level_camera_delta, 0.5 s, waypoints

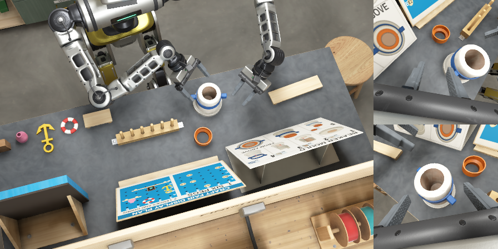R 104 1533 659, 61 70 -36, -51 0 -86, 110. L 261 1521 610, -48 74 -47, -71 -1 71, 45. Base. Camera 1662, 4 95 31, 100 -4 0

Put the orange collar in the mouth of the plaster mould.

R402480493500500501500 L436552404498510501489 B499500500
